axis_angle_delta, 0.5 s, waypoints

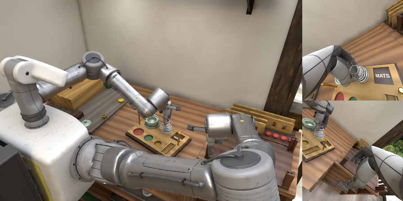R 446 -443 176, 0 0 -100, 100 9 0, 70, tips 12 8 134, 25 94 136, 6 94 135, -11 94 131. L 595 -169 102, 2 1 -100, -96 -27 -2, 28, tips 15 -26 134, 26 -70 136, 7 -71 135, -11 -47 60. Base. Camera -247 -572 866, 71 41 -57, 49 -87 -2

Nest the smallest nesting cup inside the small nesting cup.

right position: 0.0 0.0 0.0; gripper: 7.0; thumb: 0.0 -0.1 0.0; middle: 0.0 0.0 0.0; ring: 0.0 0.0 0.0
left position: 0.0 0.0 -1.9; rotation: -0.96 -0.21 0.17 0.1; gripper: 1.4; thumb: 0.2 -1.6 -0.4; index: -0.2 0.8 -0.2; middle: 0.0 0.6 -0.2; ring: 0.0 0.0 0.0
base: 0.0 0.0 0.0
